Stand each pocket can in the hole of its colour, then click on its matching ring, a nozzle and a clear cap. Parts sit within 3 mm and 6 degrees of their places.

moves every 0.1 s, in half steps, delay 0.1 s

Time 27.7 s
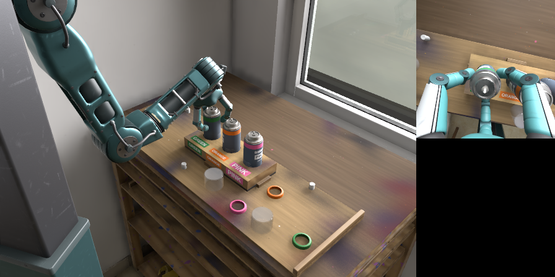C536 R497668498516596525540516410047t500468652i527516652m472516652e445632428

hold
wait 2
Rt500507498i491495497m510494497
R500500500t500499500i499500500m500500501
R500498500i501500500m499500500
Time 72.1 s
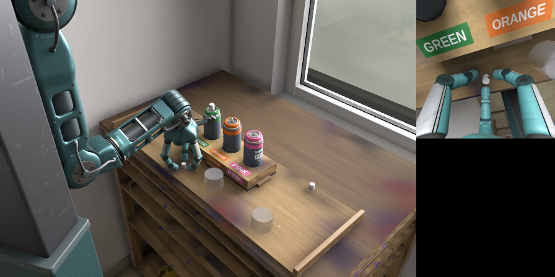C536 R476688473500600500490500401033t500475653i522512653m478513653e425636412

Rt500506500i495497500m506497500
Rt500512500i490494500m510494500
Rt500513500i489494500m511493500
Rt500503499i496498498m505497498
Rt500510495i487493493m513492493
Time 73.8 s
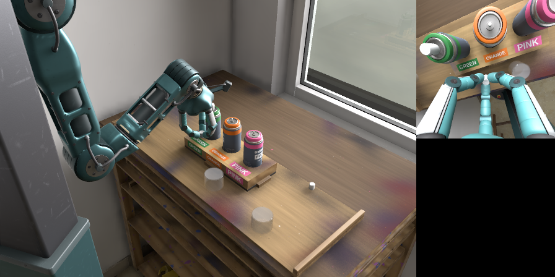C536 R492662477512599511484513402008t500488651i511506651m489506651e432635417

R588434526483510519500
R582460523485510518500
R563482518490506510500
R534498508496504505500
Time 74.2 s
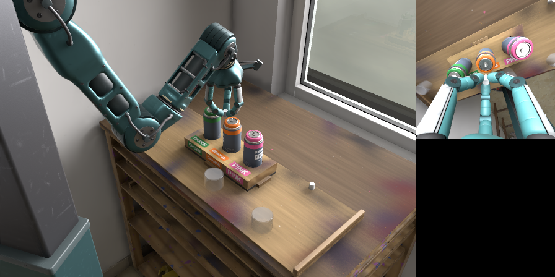C536 R508650482501600501477501403008t500488651i511506651m489506651e455629433

R513500502
hold
hold
hold
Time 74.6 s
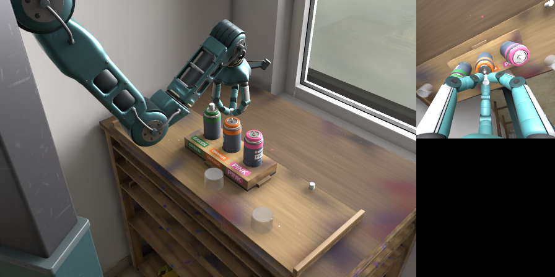C536 R511650482500600500476500403008t500488651i511506651m489506651e460626435

hold
R500510504
R500520504
R499526503
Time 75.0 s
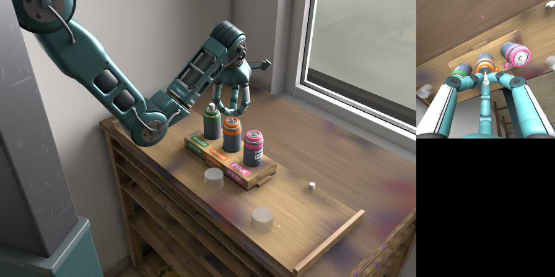C536 R511651483500600500476500403008t500488651i511506651m489506651e459627435

R501526502
R500526500
R500530500
R498536501
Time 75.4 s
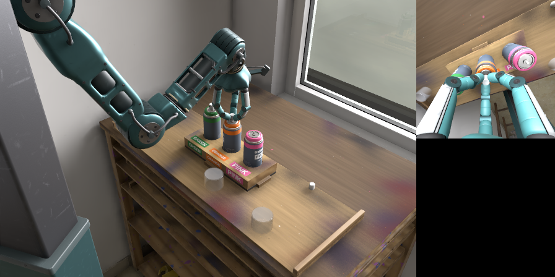C536 R511655483501600501476501403008t500488651i511506651m489506651e458627434

R498538501
hold
hold
R500522500
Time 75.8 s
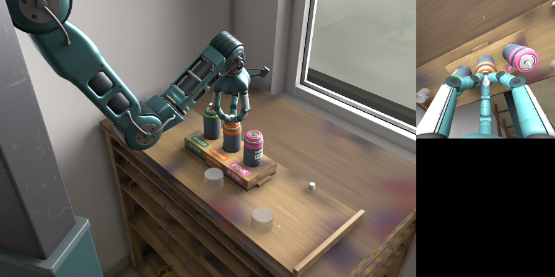C536 R511656483502600501476502403008t500489651i511507650m490506650e457628434

R500510500
R500500500
R498490501
R498490501
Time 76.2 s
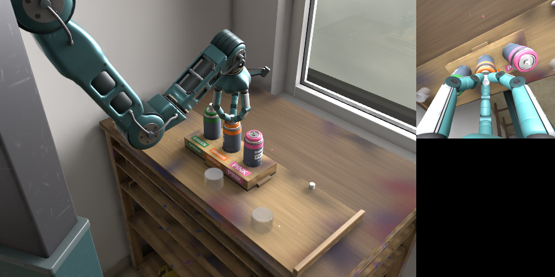C536 R511656483500600500476500403008t500488651i511507651m489506651e458628434

hold
R499496498
hold
hold
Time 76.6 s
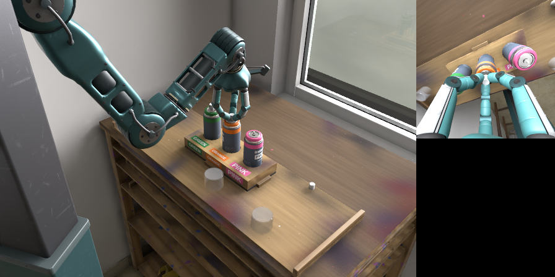C536 R511654483500600500476500403008t500488651i511507651m489506651e458627434

hold
R500504500t500510495i487492493m513492493
R500510500t500501500i499500500m501500500
Rt500499500i501500500m499500500
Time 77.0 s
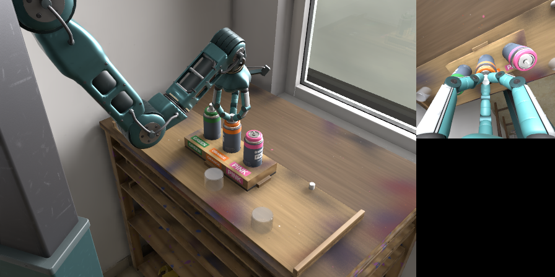C536 R511655483500600500476500403009t500488651i512507651m489506652e458627434

R499502498t500498500i501501500m499501500
R500500500t500498499i501501499m499501499
R500496500t500498499i502501499m498501499
R503482496t500490500i508505500m492505500
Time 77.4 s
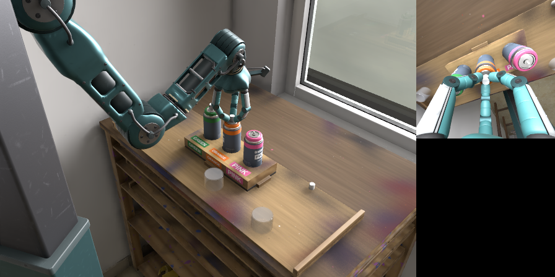C536 R511655483500600500476500403014t500485651i514508651m487508651e458627434

R506468490i508505501m492505501
R523466471503510494500t500492501
R541472450508522489500
R551478432512528484500
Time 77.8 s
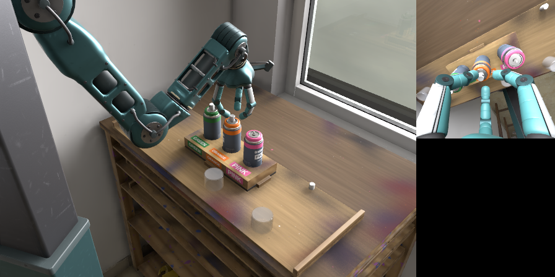C536 R515650479503600502471502404032t500476652i521512652m479512652e459627434

R554484428513530479500
R557490429514530476500
R558498433514530476500
R566516438511530478500
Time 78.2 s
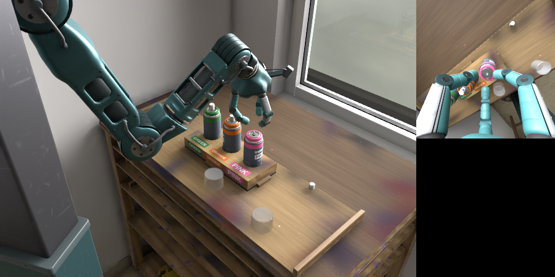C536 R527646465518598510453518414033t500475652i522513652m479512652e457629426

R574538447507530484500
R576562460504530500500
R577574470499530514500
R576578476495528524500
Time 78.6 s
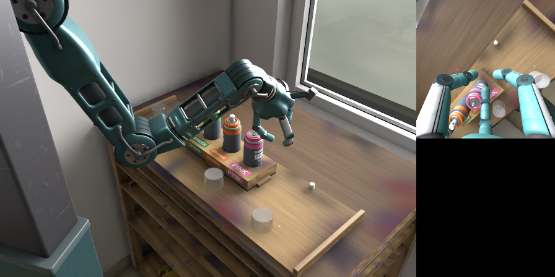C536 R542656455526596510436524427033t500475652i522513652m479512652e456630422

R573576479493524529500
R567570481493522529500
R561562482494522526500
R547550485495518519500
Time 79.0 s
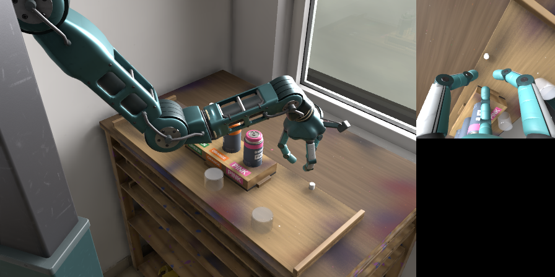C536 R557671450507600502421507439033t500475652i522513652m479512652e472622424

R534536490497514511500
R518520495
hold
hold
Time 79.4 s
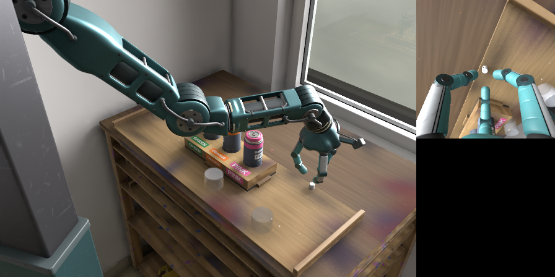C536 R563678448499600500416499445033t500475652i522513652m479512652e484613425

R499500503
hold
hold
hold
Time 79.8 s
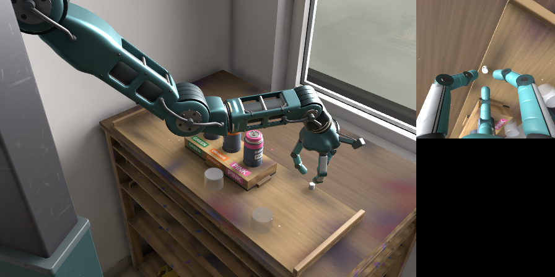C536 R563678448500600500416500445033t500475652i522513652m479512652e483613426

hold
R500510500
R500522500
R501536502
R503542501
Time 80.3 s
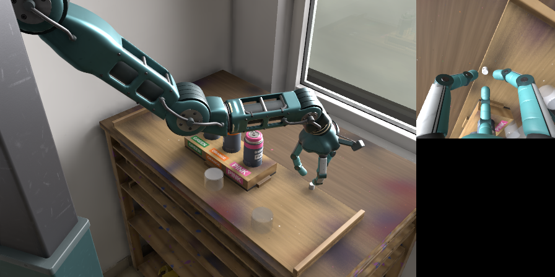C536 R563680448500600500416500445033t500475652i522513652m479512652e484613426

R503536501
R500524500
R500512500
hold
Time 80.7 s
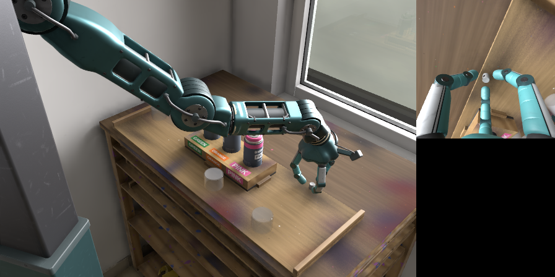C536 R563687448500600500416500445033t500475652i522513652m479512652e486611426

hold
hold
Rt500505500i496498500m504498500
Rt500510500i491495500m509495500
Rt500511500i491495500m510494500
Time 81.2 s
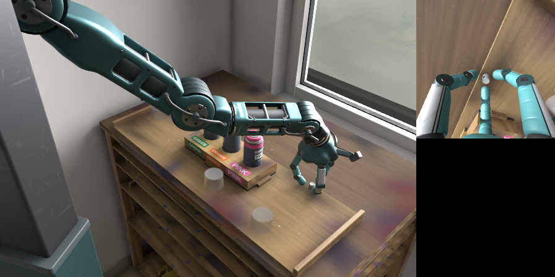C536 R563688448500600500416500445032t500476652i521512652m479512652e486611426

Rt500510500i490494500m509495500
Rt500505498i494496497m507496497
Rt500511494i485491491m515491491
Rt500518489i477487483m523487483
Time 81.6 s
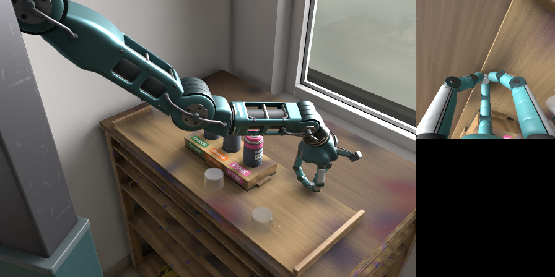C536 R563688448500600500416500445012t500486653i513507653m488507653e486611426

Rt500519489i476486483m524486483
R500490500m523487483
R500476500
R493458504500498496500
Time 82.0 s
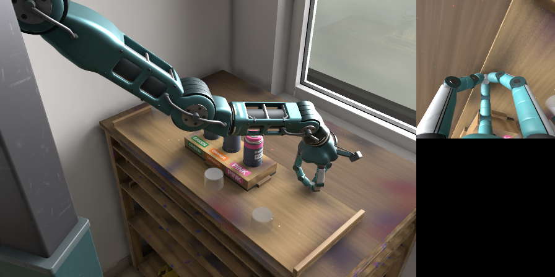C536 R563687448500600500416500445009t500488651i512507651m490506651e486611426

R482440508503496489500m522487484
R467430514505492484500
R450428521505488476500
R435428527506484474500
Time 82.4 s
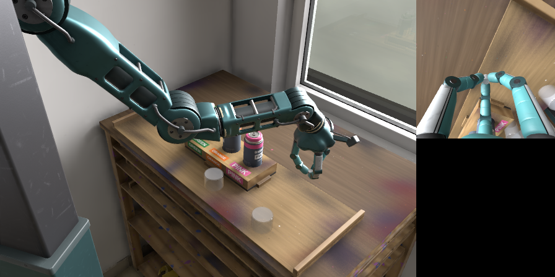C536 R560676450507600502418507443009t500488651i512507651m490506651e477619425

R426426532504482479500
R426422535503480489500
R431426537497480506500
R433434536491480521500
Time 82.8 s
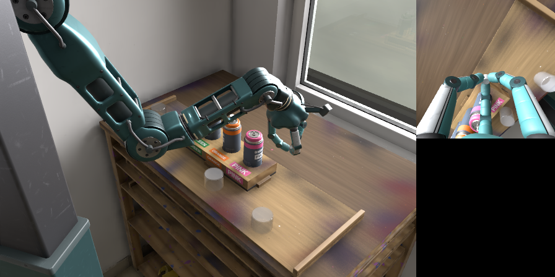C536 R546660456521597507428521434009t500488651i512507651m490506651e461628423

R429450540489478529500
R425470542489480529500
R436490534491484521500
R455500523495490512500
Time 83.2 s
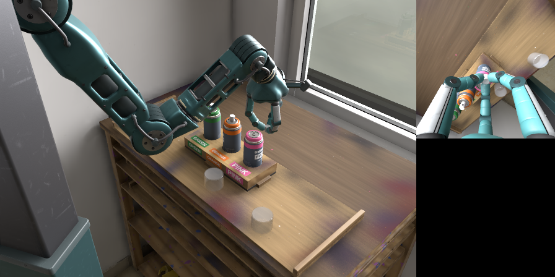C536 R531650463505600502436505423009t500488651i512507651m490506651e463626428

R476504511498494505500
hold
hold
hold
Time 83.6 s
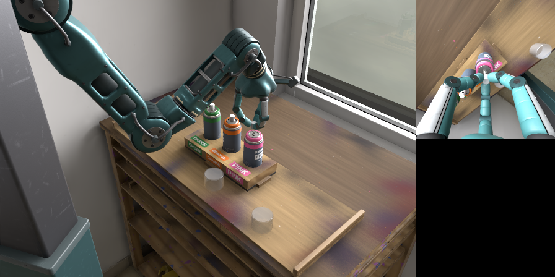C536 R524650466500600500440500420009t500488651i512507651m490506651e462627430

hold
hold
R499510503
R502520503
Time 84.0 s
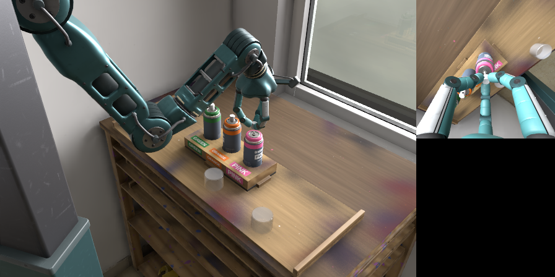C536 R524650466500600500440500420009t500488651i512507651m490506651e462626430

R502526503
R502526503
R501526502
R497532499
